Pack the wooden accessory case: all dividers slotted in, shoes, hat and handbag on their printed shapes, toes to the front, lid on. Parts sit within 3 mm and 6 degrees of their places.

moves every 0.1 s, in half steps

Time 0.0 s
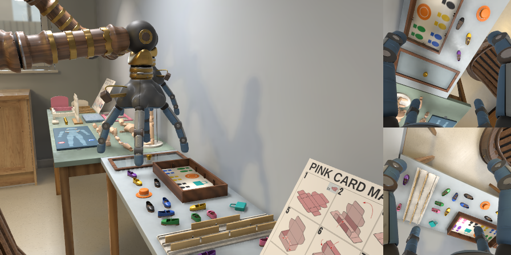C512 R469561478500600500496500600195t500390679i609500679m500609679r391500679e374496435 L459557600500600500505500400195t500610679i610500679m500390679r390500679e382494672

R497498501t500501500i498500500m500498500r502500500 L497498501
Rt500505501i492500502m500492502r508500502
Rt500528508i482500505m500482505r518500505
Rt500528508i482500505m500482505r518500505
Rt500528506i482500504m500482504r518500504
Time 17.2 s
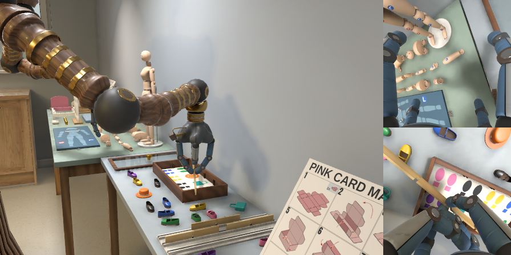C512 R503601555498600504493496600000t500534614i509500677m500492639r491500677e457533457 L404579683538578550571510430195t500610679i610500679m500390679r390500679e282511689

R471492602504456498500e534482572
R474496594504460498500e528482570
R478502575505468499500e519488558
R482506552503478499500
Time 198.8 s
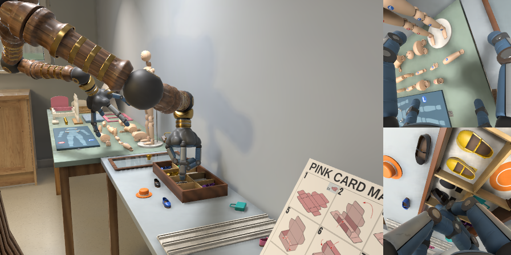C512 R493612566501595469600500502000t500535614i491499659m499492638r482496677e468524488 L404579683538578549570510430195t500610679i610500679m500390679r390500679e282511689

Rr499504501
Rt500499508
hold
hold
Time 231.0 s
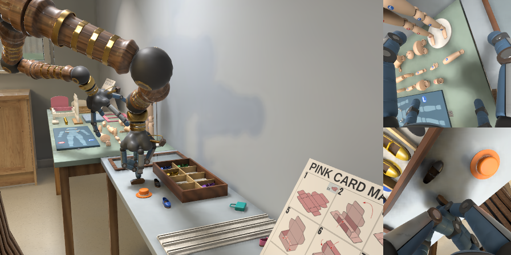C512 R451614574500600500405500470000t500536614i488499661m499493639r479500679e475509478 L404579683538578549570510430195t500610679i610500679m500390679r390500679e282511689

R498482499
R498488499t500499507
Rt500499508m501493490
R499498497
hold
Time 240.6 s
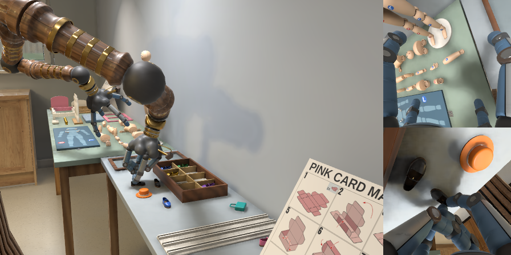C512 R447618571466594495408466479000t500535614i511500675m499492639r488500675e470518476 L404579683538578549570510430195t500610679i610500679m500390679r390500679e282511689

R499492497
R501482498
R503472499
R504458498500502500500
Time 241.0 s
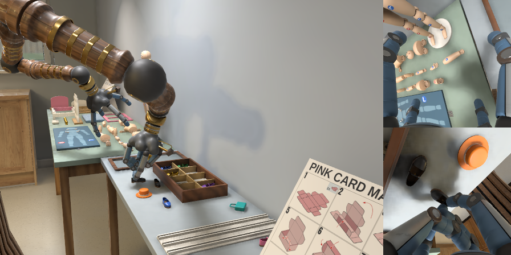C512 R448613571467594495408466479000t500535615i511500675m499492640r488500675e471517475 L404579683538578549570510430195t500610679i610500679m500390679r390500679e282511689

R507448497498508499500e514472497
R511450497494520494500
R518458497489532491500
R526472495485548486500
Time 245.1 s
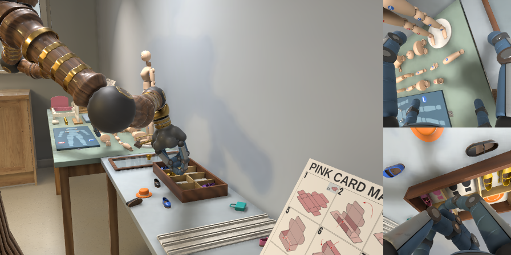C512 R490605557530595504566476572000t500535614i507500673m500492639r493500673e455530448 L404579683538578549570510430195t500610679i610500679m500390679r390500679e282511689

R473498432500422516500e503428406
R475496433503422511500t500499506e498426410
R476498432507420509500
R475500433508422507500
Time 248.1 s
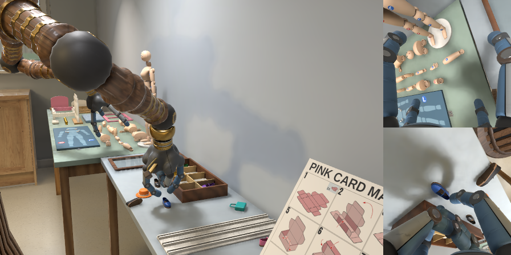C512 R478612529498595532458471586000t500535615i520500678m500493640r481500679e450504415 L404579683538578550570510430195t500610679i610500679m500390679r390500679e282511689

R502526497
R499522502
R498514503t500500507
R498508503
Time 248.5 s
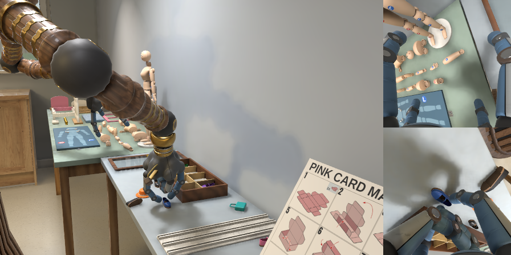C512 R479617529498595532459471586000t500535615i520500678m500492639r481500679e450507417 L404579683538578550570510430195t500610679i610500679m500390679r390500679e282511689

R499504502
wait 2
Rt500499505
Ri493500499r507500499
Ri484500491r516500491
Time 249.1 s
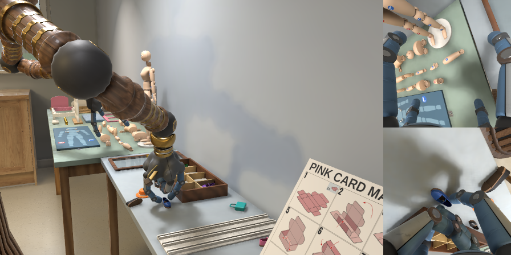C512 R479618529499595532458471586000t500535614i519500678m500493640r482500679e450507417 L404579683538578550570510430195t500610679i610500679m500390679r390500679e282511689

Rt500499506
Rt500499507i485500490r515500490
Ri485499490r515500490
hold
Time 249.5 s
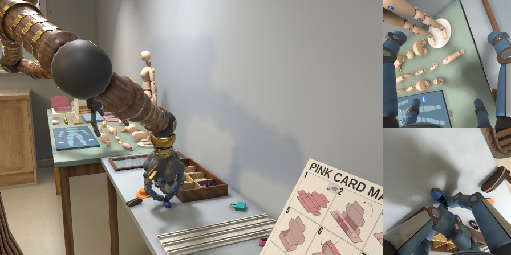C512 R479618529499595532459471586000t500535614i511501674m500492639r488500675e450507417 L404579683538578550570510430195t500610679i610500679m500390679r390500679e282511689

hold
hold
Rt500499506
Rt500499505r515501490
hold
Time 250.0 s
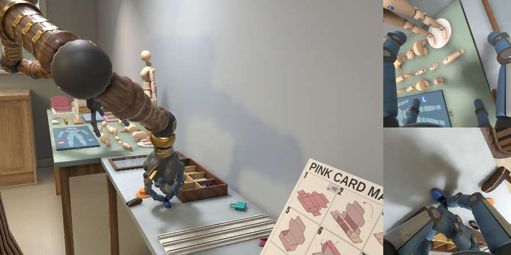C512 R479618529499595532459471586000t500535614i511500674m500492640r488500675e450507417 L404579683538578550570510430195t500610679i610500679m500390679r390500679e282511689

hold
hold
R498494499
R498490499e506490501
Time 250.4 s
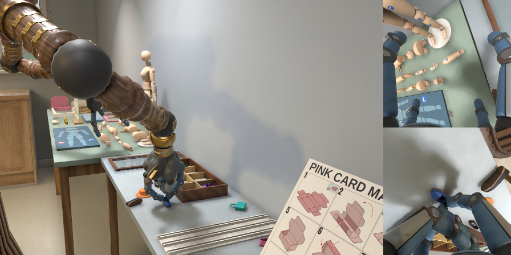C512 R479617529499595532459471586000t500535614i511500674m500492639r488500675e450507417 L404579683538578550570510430195t500610679i610500679m500390679r390500679e282511689

R498490499
R498490499
hold
hold
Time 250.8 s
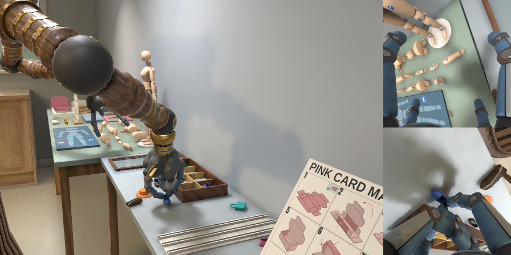C512 R479616529499595532458471586000t500534614i511500674m500492640r488500675e451505417 L404579683538578550570510430195t500610679i610500679m500390679r390500679e282511689

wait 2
R498496499
R498492499
R498484499
R500474500
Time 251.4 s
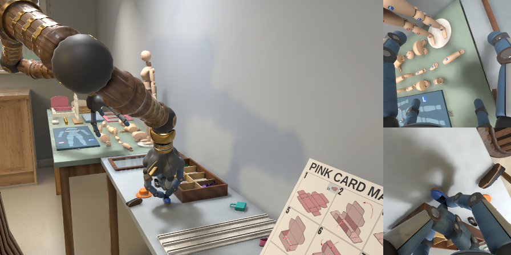C512 R479615529499595532458471586000t500535614i511500674m500492639r488500675e451505416 L404579683538578550570510430195t500610679i610500679m500390679r390500679e282511689

R499464509500504500500
R497456521497508501500
R496458545495520501500
R496466568493534503500
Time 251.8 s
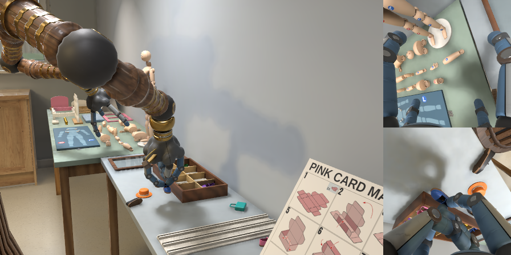C512 R479605534501595530466472590000t500534614i511500674m500492640r488500675e453503419 L404579683538578550571510430195t500610679i610500679m500390679r390500679e282511689

R495478586492548502500
R495490593490558501500e535556593
R494496599490566501500e532564610
R495498602492570498500e523570621
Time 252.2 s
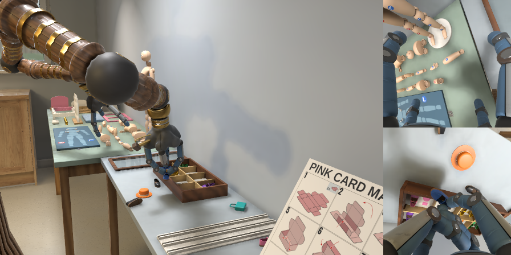C512 R479603554509597521507479597000t500535614i511500674m500492639r488500675e461515438 L404579683538578550571510430195t500610679i610500679m500390679r390500679e282511689

R495498605494574494500e515572630
R494500606497576493500e507568640
R493500605499574490500e497560641
R493500601500570488500e491548639
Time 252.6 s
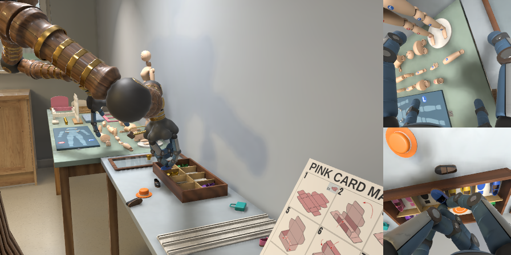C512 R479602578521597508558481579000t500534614i511500674m500492640r488500675e462529468 L404579683538578550571510430195t500610679i610500679m500390679r390500679e282511689

R495502597503564488500e485538633
R495504593504558486500e482528627
R495508581506546487500e483518609
R497510563503530490500
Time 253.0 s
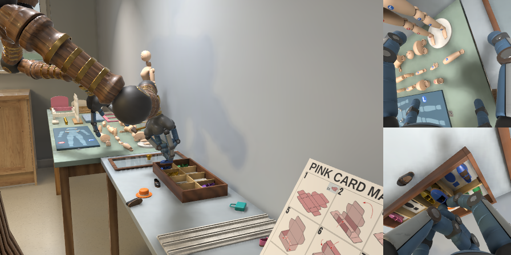C512 R478604598530595498584474547000t500535614i511500674m500492639r488500675e459536495 L404579683538578550571510430195t500610679i610500679m500390679r390500679e282511689

R499510541504516493500
R499508521
R500506504501502498500
hold
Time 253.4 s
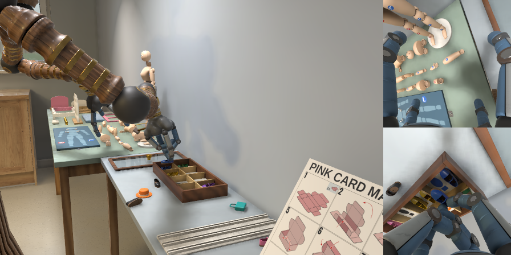C512 R478606604533594496587471540000t500534614i511500674m500492640r488500675e457536502 L404579683538578550570510430195t500610679i610500679m500390679r390500679e282511689

hold
R498498499503498499500
hold
R499500497500500500500
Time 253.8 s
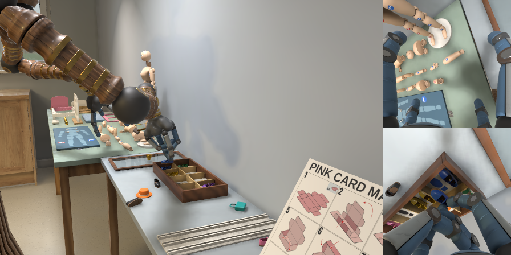C512 R478606604533594497587471540000t500535614i511500674m500492640r488500675e457537502 L404579683538578549570510430195t500610679i610500679m500390679r390500679e282511689

hold
hold
R499508495
R498518492
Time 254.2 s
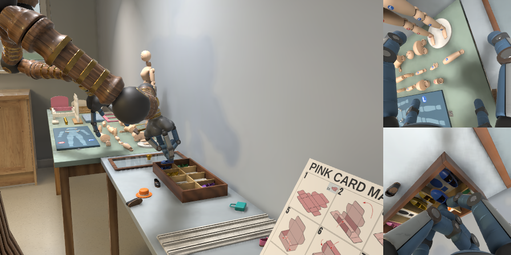C512 R478607604533594497587471540000t500534614i511500674m500492640r488500675e457537502 L404579683538578549570510430195t500610679i610500679m500390679r390500679e282511689

R498524492
R500526493
R500528493501500498500
R499524495e497502501
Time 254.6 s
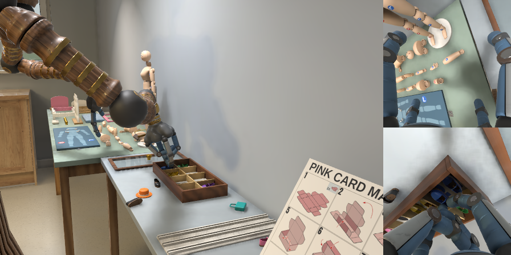C512 R478612603533594497587471540000t500535614i511500674m500492640r488500675e455539501 L404579683538578549570510430195t500610679i610500679m500390679r390500679e282511689

R500516496
R500510496
hold
R499502497
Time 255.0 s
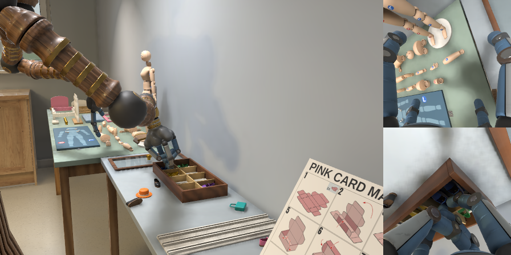C512 R478616602534594497587470540000t500535614i511500674m500492639r488500675e455540500 L404579683538578549570510430195t500610679i610500679m500390679r390500679e282511689

hold
Rm500492488
R499502497
hold
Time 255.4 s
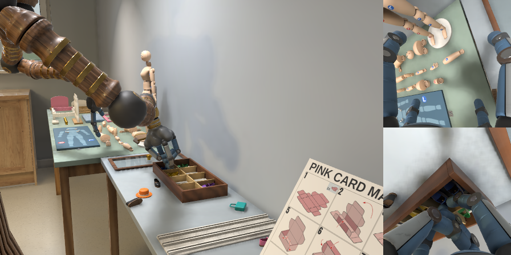C512 R478616603534594497587470540000t500534614i511500674m500492640r488500675e455540501 L404579683538578549570510430195t500610679i610500679m500390679r390500679e282511689

Rt500500506
Rt500500507
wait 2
Ri505500500r495500500
Ri507500500r493500500
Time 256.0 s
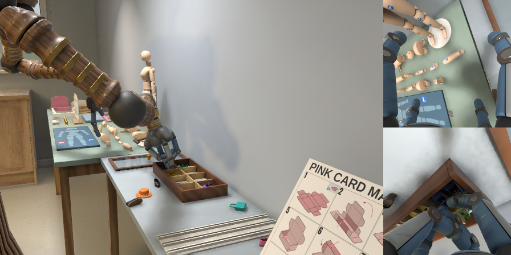C512 R478616603534594497587470540000t500535615i512500674m500492640r488500675e455540501 L404579683538578549570510430195t500610679i610500679m500390679r390500679e282511689

Rt500499505i507500500
Ri508500501r490500502
Ri508500503r489499505
Rt500500506i507500505r490499506
Rt500500507i502500504r495498505
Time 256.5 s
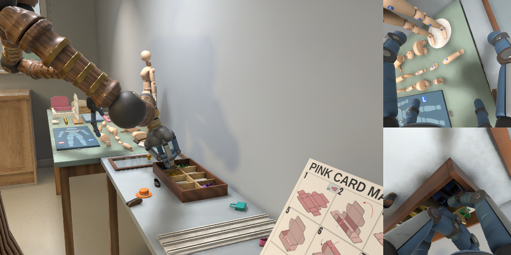C512 R479616602534594497587470540000t500534614i515500672m500492639r487501672e455540500 L404579683538578549570510430195t500610679i610500679m500390679r390500679e282511689

Ri499500502r498497503
Ri498500501r500497502
Ri497500500r501497502
hold
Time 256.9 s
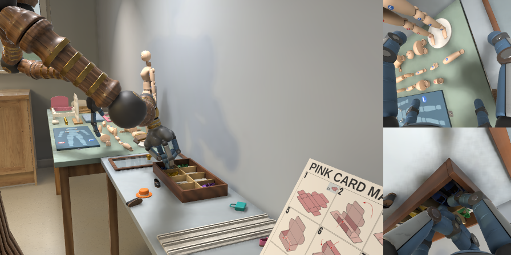C512 R479616603534594497587470540000t500535615i514500675m500492639r488500674e455540501 L404579683538578549570510430195t500610679i610500679m500390679r390500679e282511689

Rt500499505i499500498r497498503
Rr495499503
Ri502500498r492499503
Rt500500506i501500499m500492488r490500503
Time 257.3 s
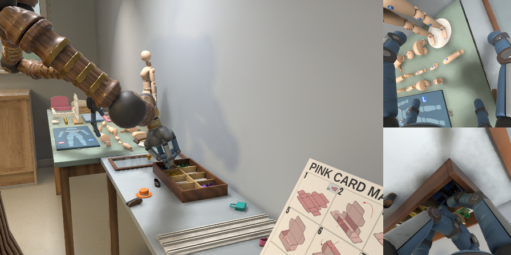C512 R478616603534594497587470540000t500534614i513500673m500492639r488500675e455540501 L404579683538578549570510430195t500610679i610500679m500390679r390500679e282511689

R500498496t500500507i501500501r489501503
R499492495r489501503
R498482496i502500503r488501505
R494472494499498502500i500500501r491500505
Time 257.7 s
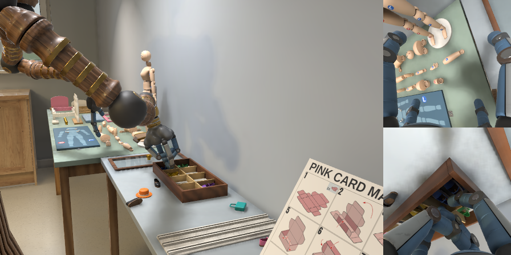C512 R478615603534594497587470540000t500535614i514500674m500492638r483501675e455539500 L404579683538578549570510430195t500610679i610500679m500390679r390500679e282511689

R490466489495490501500r498499503
R487466483489476498500t500500505i499500500r506499500
R484474472484462500500i497500501r507499500e528468489
R482482464477450500500i495500500r507500499e534460486
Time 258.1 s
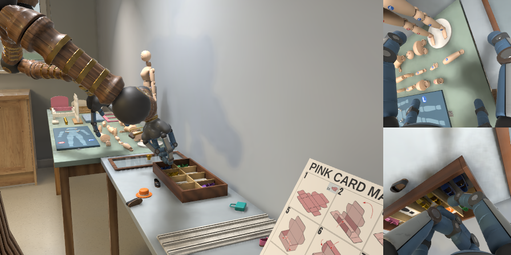C512 R475608599534594496578474557000t500534614i514500676m500492639r481500679e459535498 L404579683538578549570510430195t500610679i610500679m500390679r390500679e282511689

R485490456471440501500t500500506i496500500r507500499e534458486
R482496452468434502500t500500507i499500502r505500500e534454486
R482498449467432504500e535450488
R482498449466434505500i502500502e533448492
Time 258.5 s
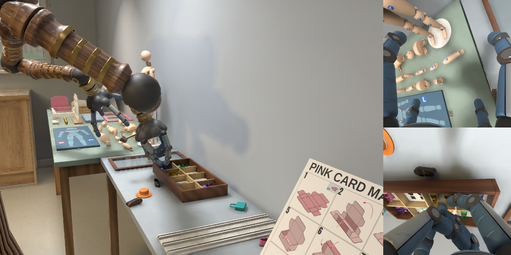C512 R472606590536593493547488588000t500535614i511500677m500492639r487500679e467525493 L404579683538578549570510430195t500610679i610500679m500390679r390500679e282511689

R483498450466434505500i501500501e533444496
R483498450465432504500
R482500449464432506500t500499506
R483498450465434507500t500499505m500492488
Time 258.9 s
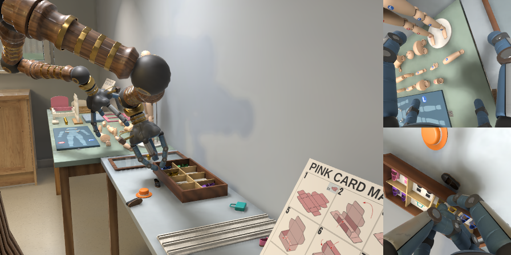C512 R468607578539591488490518598000t500535615i513500679m500492639r488500679e473513492 L404579683538578549570510430195t500610679i610500679m500390679r390500679e282511689

R483498450464436509500e524442510
R483498450464436509500t500500506e523440516
R482498452464434509500t500500507e519442519
R482500449463436511500e515446521
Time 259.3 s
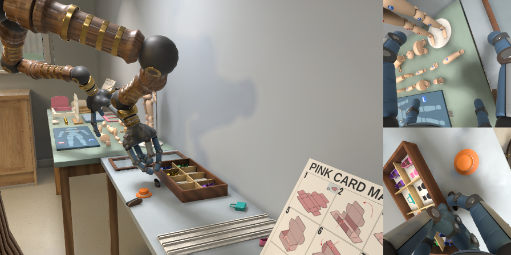C512 R464606567541590483443539573000t500535614i513500679m500492639r488500679e478500494 L404579683538578550570510430195t500610679i610500679m500390679r390500679e282511689

R482500449463436511500
R481498451462436512500
R482498452462438512500
R483498450461438514500t500499505
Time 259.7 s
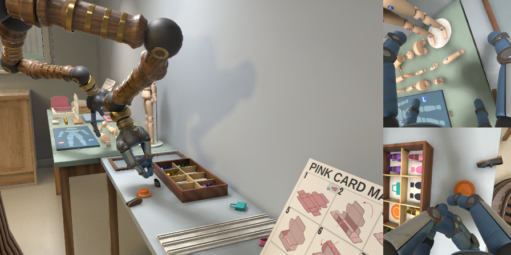C512 R461606557542588480417547530000t500535615i513500679m500492639r488500679e481489499 L404579683538578550570510430195t500610679i610500679m500390679r390500679e282511689

R482498449461436514500e505450534
R482498449461438514500e503468523
R483498450460438516500t500500506e501488505
R482500449460438516500t500500507e501510487
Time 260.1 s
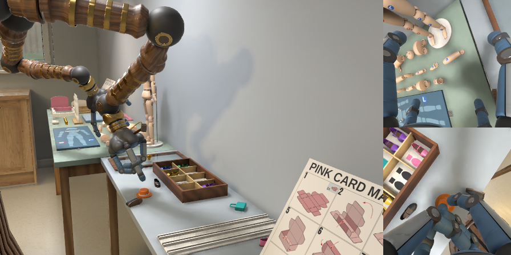C512 R457606546544586475411538474000t500534614i513500679m500492639r488500679e482482503 L404579683538578549570510430195t500610679i610500679m500390679r390500679e282511689

R482500449462440517500e500522472
R482500452462444517500e501510487
R485500458466450514500e501492510
R487500467474458512500e499500502
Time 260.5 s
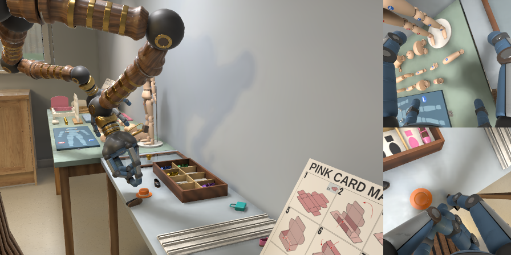C512 R453606535546584470433510426000t500534615i513500679m500492639r488500679e482484501 L404579683538578550570510430195t500610679i610500679m500390679r390500679e282511689

R491500476481472508500t500500505e501510487
R495500485488484504500t500499505e501508491
hold
R498498496t500500506
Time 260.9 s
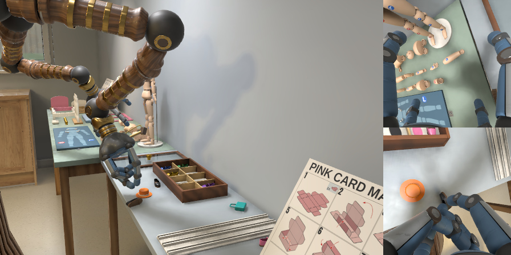C512 R452606532547583469445500416000t500534614i513500679m500492639r488500679e482485499 L404579683538578550570510430195t500610679i610500679m500390679r390500679e282511689

Rt500500507
hold
Ri484500491r493500501
hold
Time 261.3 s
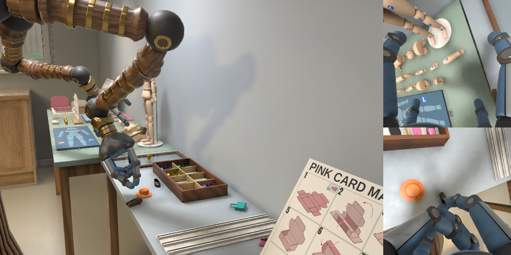C512 R452606532547583469445500417000t500534614i505500675m500492639r485500679e482485499 L404579683538578549570510430195t500610679i610500679m500390679r390500679e282511689

Ri485500490r493500500
Rt500499505i486500489
Ri486500488r499500499
Ri487500488
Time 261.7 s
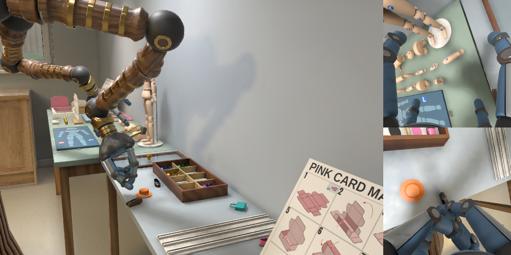C512 R452606532547583469445500417000t500534614i491500665m500492639r479500679e482485499 L404579683538578549570510430195t500610679i610500679m500390679r390500679e282511689

Rt500500506i487500487
Rt500500507
Rt500500508i488500488
Ri488500488
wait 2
Rt500499506
R499504497
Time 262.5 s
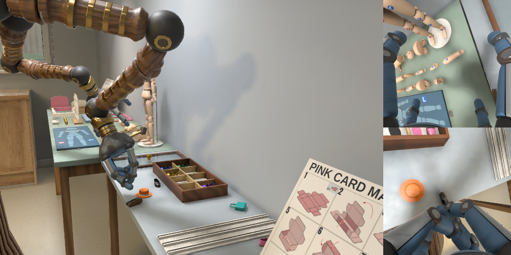C512 R452606532547583469445500417000t500535614i489500662m499492638r479500679e482485499 L404579683538578549570510430195t500610679i610500679m500390679r390500679e282511689

R504512493
R506520490500498500500
R504524489t500500507
R503524490t500500508e498530473
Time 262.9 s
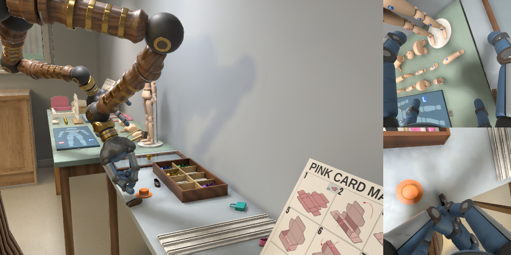C512 R453610530547583469445500416000t500535614i488500662m499491638r479500679e481487499 L404579683538578549570510430195t500610679i610500679m500390679r390500679e282511689

R502520492e496534467
R502516492e498524473
R503510495
R503504495t500499506i489500488
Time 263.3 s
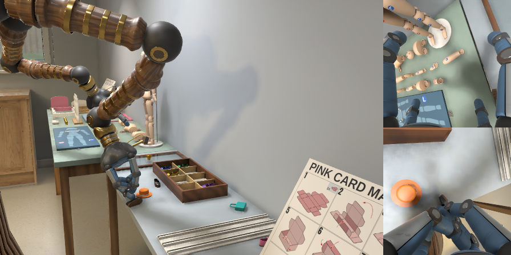C512 R454614529547583469445500416000t500535614i488500662m499492638r479500679e481493493 L404579683538578549570510430195t500610679i610500679m500390679r390500679e282511689

R503500495
R504498493
R503496490
R503494490t500500508
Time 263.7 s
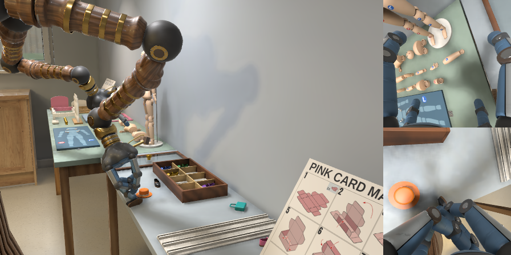C512 R455614528547583469445500416000t500535614i488500661m499492638r479500679e481492492 L404579683538578549570510430195t500610679i610500679m500390679r390500679e282511689

R504494493
R504496493i489501488
R505496491
R507498488
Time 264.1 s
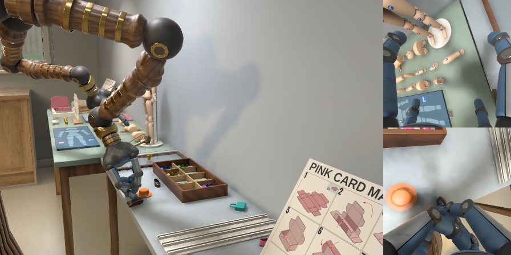C512 R457613527547583469445500416000t500535614i488500661m499492638r479500679e481490491 L404579683538578549570510430195t500610679i610500679m500390679r390500679e282511689

R507500488t500499507m501493490e501504475
R507500488t500499506e498514464
R507498488e497512466
R506496490t500499507e499504474
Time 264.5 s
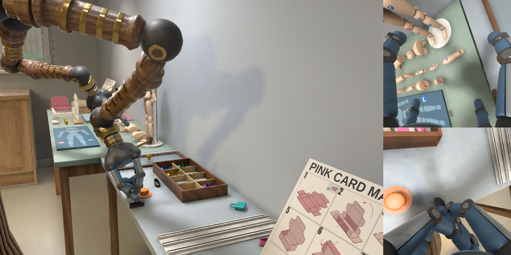C512 R458613524547583469445500416000t500535614i488500661m499492638r479500679e481492484 L404579683538578549570510430195t500610679i610500679m500390679r390500679e282511689

R504488493e501496482
R500480496t500499508e503488490
R499476497i488500488
R499478497
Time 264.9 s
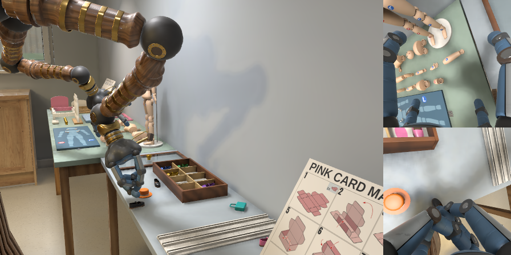C512 R459609524547583469445500416000t500535614i488500661m499492637r479500679e481490482 L404579683538578549570510430195t500610679i610500679m500390679r390500679e282511689

hold
Rt500499507
Rt500499506
hold
R499498497502500501500t500499507
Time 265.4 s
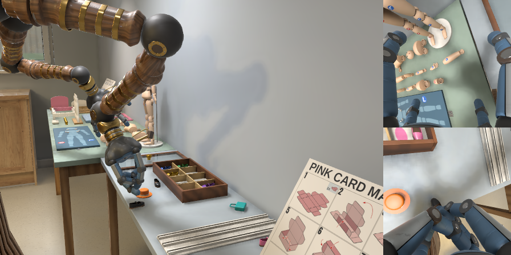C512 R459608524547583469445500416000t500535614i488500661m499492638r479500679e482489482 L404579683538578549570510430195t500610679i610500679m500390679r390500679e282511689

R499498497502502504500m501493490
R499496497504504509500t500500508
R498496496505508515500
R496496495508512519500t500499508
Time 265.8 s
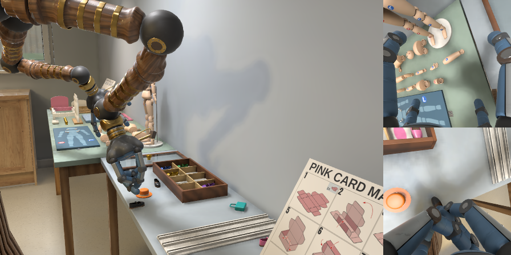C512 R459607524540586470443498418000t500535614i488499661m499492637r479500679e482487477 L404579683538578549570510430195t500610679i610500679m500390679r390500679e282511689

R497496493509514524500
R499494495511516528500t500499507i489500488
R499494495510516530500t500499506
R499494495507516530500
